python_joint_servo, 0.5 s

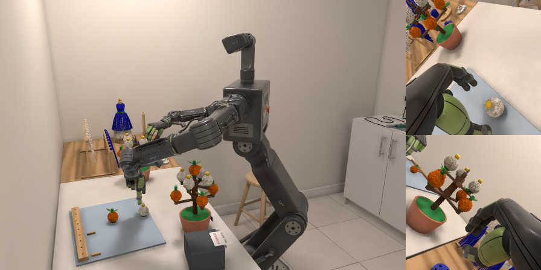R joints 52 40 -63 81 -48 36 98, 554 -57 142, 27 56 -78, 18 77 61, 20, tips 15 29 124, 24 64 126, 7 65 125, -10 40 66, -22 39 60. L joints 84 91 -106 91 130 -60 -87, 348 458 98, -1 0 -100, -38 93 0, 69, tips 16 -4 124, 24 -88 125, 6 -89 125, -10 -40 66, -21 -39 60. Torso joints 452. Base. Camera -263 1544 721, 29 -91 -29, -95 -30 -1
right.servo_j([0.914, 0.694, -1.106, 1.419, -0.837, 0.627, 1.705])
right.gripper.move(0.020)
right.move_thumb(0.015, 0.029, 0.124)
right.move_index(0.024, 0.064, 0.126)
right.move_middle(0.007, 0.065, 0.125)
right.move_ring(-0.010, 0.040, 0.066)
right.move_little(-0.022, 0.039, 0.060)
left.servo_j([1.460, 1.596, -1.842, 1.584, 2.274, -1.049, -1.512])
left.gripper.move(0.069)
left.move_thumb(0.016, -0.004, 0.124)
left.move_index(0.024, -0.088, 0.125)
left.move_middle(0.006, -0.089, 0.125)
left.move_ring(-0.010, -0.040, 0.066)
left.move_little(-0.021, -0.039, 0.060)
torso.move(0.452)
base.move(0.000, 0.000, 0.000)

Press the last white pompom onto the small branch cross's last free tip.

right.move_index(0.024, 0.063, 0.125)
right.move_ring(-0.010, 0.040, 0.065)
right.move_little(-0.021, 0.039, 0.060)
left.servo_j([1.401, 1.565, -1.881, 1.567, 2.317, -0.968, -1.576])
left.gripper.move(0.059)
left.move_thumb(0.015, -0.009, 0.124)
left.move_index(0.024, -0.083, 0.125)
left.move_middle(0.007, -0.084, 0.125)
left.move_little(-0.021, -0.039, 0.059)
